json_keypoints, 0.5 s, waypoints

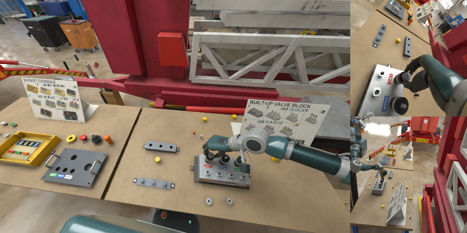R 390 -116 148, 0 1 -100, 24 97 1, 20, tips 14 28 124, 24 64 126, 5 63 125, -9 41 57, -22 40 51. Base. Camera 129 10 698, 64 13 -76, 19 -98 0
{"arm": {"points": [389.2, -117.2, 268.3, 384.8, -135.8, 148.1, 394.5, -96.6, 148.5], "thumb": [13.6, 28.1, 124.2], "index": [23.5, 64.3, 125.5], "middle": [5.5, 62.7, 125.0], "ring": [-9.5, 41.3, 56.8], "little": [-21.7, 40.5, 51.4]}, "base": [0.0, 0.0, 0.000]}

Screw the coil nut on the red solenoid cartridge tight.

{"arm": {"points": [388.4, -115.7, 268.7, 403.8, -134.2, 148.6, 373.3, -96.0, 148.7], "thumb": [13.5, 23.5, 124.3], "index": [23.7, 68.7, 125.6], "middle": [5.5, 67.1, 125.1], "ring": [-9.6, 40.9, 57.7], "little": [-21.6, 40.0, 52.3]}, "base": [-0.1, -0.1, 0.000]}
